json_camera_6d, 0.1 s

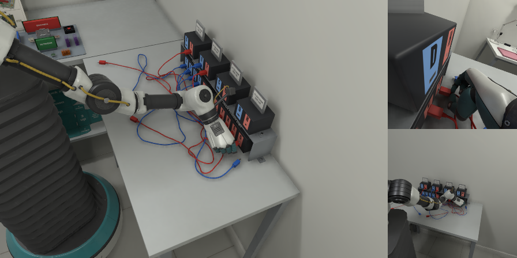R 130 70 1037, 31 56 76, 37 67 -65, 0, tips 15 36 106, 19 51 108, 6 45 63, -10 43 56, -22 42 51. Base. Camera 825, 6 -66 -75
{"arm": {"position": [0.130, 0.070, 1.037], "rotation": [0.875, -0.485, -0.001, 0.370, 0.668, -0.646], "gripper": 0.000, "thumb": [0.015, 0.036, 0.106], "index": [0.019, 0.051, 0.108], "middle": [0.006, 0.045, 0.063], "ring": [-0.010, 0.043, 0.056], "little": [-0.022, 0.042, 0.051]}, "base": [0.000, 0.000, 0.000]}

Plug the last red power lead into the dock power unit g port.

{"arm": {"position": [0.137, 0.062, 1.037], "rotation": [0.866, -0.500, -0.011, 0.378, 0.669, -0.640], "gripper": 0.000, "thumb": [0.019, 0.046, 0.101], "index": [0.022, 0.040, 0.101], "middle": [0.006, 0.045, 0.064], "ring": [-0.011, 0.044, 0.055], "little": [-0.021, 0.042, 0.051]}, "base": [0.000, 0.000, 0.001]}
